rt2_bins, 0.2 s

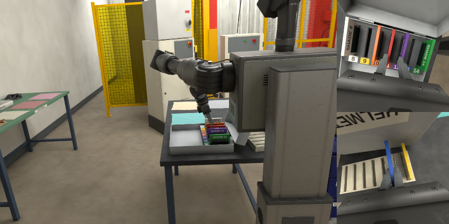R 626 -79 109, -8 66 -74, 99 12 0, 9. L 533 206 128, 0 -34 -94, -100 0 0, 28. Base. Camera -895 367 662, 95 6 -31, 4 -100 -6

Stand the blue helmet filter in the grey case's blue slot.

0 126 122 135 131 129 128 241 100 128 130 128 128 128 191 128 128 128
